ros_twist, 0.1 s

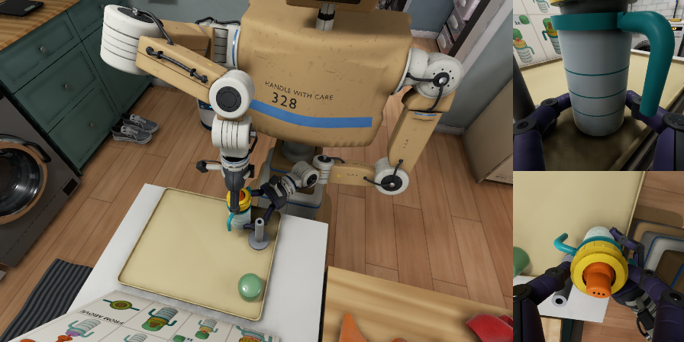R 349 -127 136, 0 1 -100, -99 -14 -1, 55, tips 0 -35 145, 0 36 146. L 345 -124 31, 73 -67 -13, -68 -74 0, 52, tips 0 35 146, 0 -34 146. Base. Camera 686 -4 722, -59 -13 -80, -24 97 1

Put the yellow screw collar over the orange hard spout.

right_twist: {linear: {x: 0.000, y: 0.000, z: -0.005}, angular: {x: 0.01, y: -0.03, z: -2.01}}
right_gripper: {position: 0.040}
right_thumb: {thumb_x: 0.000, thumb_y: 0.000, thumb_z: 0.000}
right_index: {index_x: 0.000, index_y: 0.000, index_z: 0.000}
left_twist: {linear: {x: 0.000, y: 0.000, z: 0.000}, angular: {x: 0.00, y: 0.00, z: 0.00}}
left_gripper: {position: 0.038}
left_thumb: {thumb_x: 0.000, thumb_y: 0.000, thumb_z: 0.000}
left_index: {index_x: 0.000, index_y: 0.000, index_z: 0.000}
cmd_vel: {linear: {x: 0.000, y: 0.000}, angular: {z: 0.00}}
